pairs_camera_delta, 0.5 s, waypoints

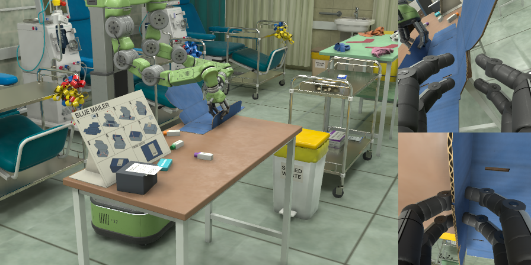R 111 -85 2588, 26 82 51, -90 1 44, 0, tips 19 -7 144, 18 6 144, -18 2 143, -18 -11 143. L 64 -240 2909, -39 54 -75, -76 28 59, 25, tips 18 21 147, 18 -21 146, -18 -21 146, -18 21 146. Base. Camera 794, 0 -95 -32

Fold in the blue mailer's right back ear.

R: position x=-2 y=+12 z=+5 rotation rx=-0.5 ry=-0.2 rz=+0.9 thumb thumb_x=+0 thumb_y=+21 thumb_z=-13 index index_x=+0 index_y=-28 index_z=-20 middle middle_x=+0 middle_y=-29 middle_z=-20 ring ring_x=+0 ring_y=+30 ring_z=-17 | L: position x=-8 y=+32 z=+27 rotation rx=-6.3 ry=+31.8 rz=-30.1 grip=-16 thumb thumb_x=+0 thumb_y=-10 thumb_z=+0 index index_x=+0 index_y=+7 index_z=+0 middle middle_x=+0 middle_y=+9 middle_z=+0 ring ring_x=+0 ring_y=-9 ring_z=+0 | base forward=+0 left=+0 turn_left=+0.0
